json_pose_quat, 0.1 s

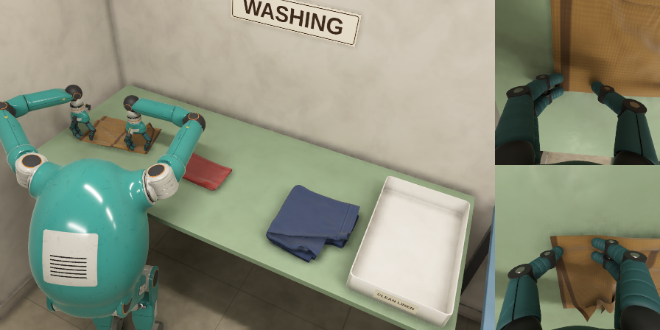R 515 -19 22, -1 0 -100, 9 100 0, 42, tips 0 -30 146, 12 29 147, -12 29 147. L 566 251 21, 0 -1 -100, -24 -97 1, 42, tips 0 30 146, 12 -29 146, -12 -29 146. Base. Camera -1011 -591 1297, 75 4 -66, 8 -100 3
{"right": {"position": [0.515, -0.019, 0.022], "rotation": [0.003, -0.046, -0.999, 0.001], "gripper": 0.042, "thumb": [0.000, -0.030, 0.146], "index": [0.012, 0.029, 0.147], "middle": [-0.012, 0.029, 0.147]}, "left": {"position": [0.566, 0.251, 0.021], "rotation": [0.005, 0.993, -0.121, -0.001], "gripper": 0.042, "thumb": [0.000, 0.030, 0.146], "index": [0.012, -0.029, 0.146], "middle": [-0.012, -0.029, 0.146]}, "base": [0.000, 0.000, 0.000]}

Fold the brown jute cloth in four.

{"right": {"position": [0.515, -0.019, 0.018]}, "left": {"position": [0.566, 0.252, 0.018], "thumb": [0.000, 0.030, 0.145]}}
